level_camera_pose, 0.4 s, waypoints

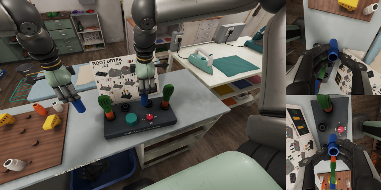R 8 363 382, 1 100 0, 23 -1 -97, 26, tips 0 -22 145, 23 15 146, 0 21 147, -23 15 146. L -310 362 337, -1 100 0, -43 0 90, 25, tips 0 21 145, 23 -16 146, 0 -21 147, -23 -16 146. Base. Camera 1478, 0 73 68, 100 0 0
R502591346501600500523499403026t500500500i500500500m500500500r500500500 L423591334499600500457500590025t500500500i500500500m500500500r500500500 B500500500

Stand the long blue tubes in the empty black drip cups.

R503592348501600500523499403010t500509497i500498499m500491497r500497499 L425590337499600500457500590009t500495499i500501500m500507498r500501500
